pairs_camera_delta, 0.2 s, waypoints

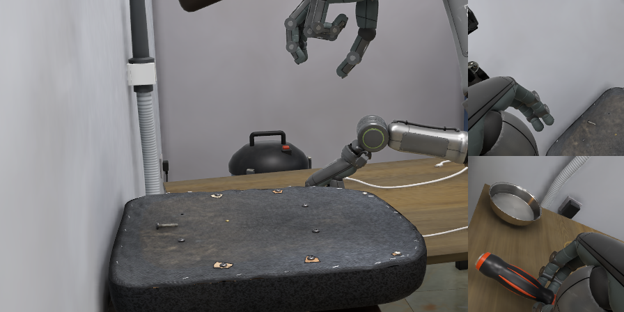R 221 160 1886, 4 97 23, -96 -2 28, 15, tips 18 40 147, 29 73 149, 7 72 148, -12 51 66, -26 50 60. L 135 -146 1171, -29 91 30, 93 35 -15, 48, tips 18 -23 148, 28 -88 149, 7 -89 149, -12 -48 79, -26 -46 71. Camera 672, -4 -97 -23

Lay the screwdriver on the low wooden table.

R: position x=+0 y=+3 z=+0 rotation rx=+0.1 ry=+0.0 rz=+0.3 grip=-15 thumb thumb_x=+2 thumb_y=+20 thumb_z=-7 index index_x=-3 index_y=-11 index_z=-3 middle middle_x=-1 middle_y=-10 middle_z=-5 ring ring_x=+0 ring_y=+0 ring_z=+0 little little_x=+1 little_y=+0 little_z=+0 | L: position x=+0 y=+0 z=+0 rotation rx=+0.3 ry=+0.0 rz=-0.5 grip=+1 thumb thumb_x=+0 thumb_y=+0 thumb_z=+0 index index_x=+0 index_y=+0 index_z=+0 middle middle_x=+0 middle_y=+0 middle_z=+0 ring ring_x=+0 ring_y=+0 ring_z=-1 little little_x=+1 little_y=+0 little_z=-1
